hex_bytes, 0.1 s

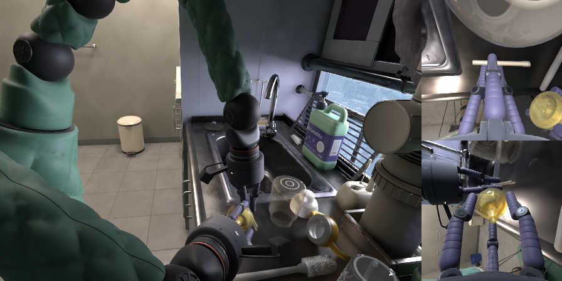R 66 332 318, 41 37 83, 62 56 -55, 51. L 102 384 406, 14 99 -8, 60 -15 -79, 12. Camera 428, 1 44 90, 100 -3 0

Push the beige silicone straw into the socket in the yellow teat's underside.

8008008008008008008537F38077F07AB7CF8BBFEB
